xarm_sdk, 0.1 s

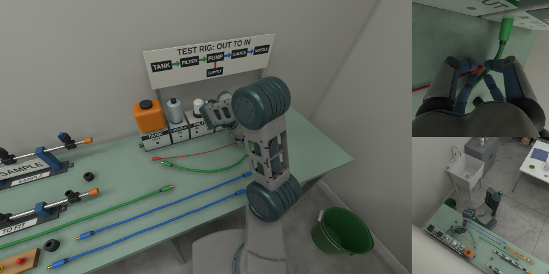R 576 -80 26, 24 -58 -78, -45 -78 45, 27, tips 0 -22 157, 24 0 157, 0 25 157, -23 0 157. Base. Head -4 47. Camera 19 158 634, 68 -5 -73, -7 -100 0
arm.set_servo_cartesian([575.9, -80.1, 26.2, 150.2, -26.4, -15.6])
arm.set_gripper_position(145)
arm.move_thumb(0.0, -21.8, 157.3)
arm.move_index(24.0, 0.0, 157.5)
arm.move_middle(0.0, 24.6, 157.4)
arm.move_ring(-22.5, 0.0, 157.0)
base.move(0.0, 0.0, 0.0)
head.move(-3.8, 47.1)

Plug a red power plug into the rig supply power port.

arm.set_servo_cartesian([575.2, -77.0, 23.1, 150.2, -26.3, -15.5])
arm.set_gripper_position(96)
arm.move_thumb(0.0, -16.8, 155.3)
arm.move_index(14.9, 0.0, 154.5)
arm.move_middle(0.0, 15.6, 154.4)
arm.move_ring(-14.5, 0.0, 154.0)
base.move(-0.1, 0.0, 0.0)
head.move(-3.9, 47.0)
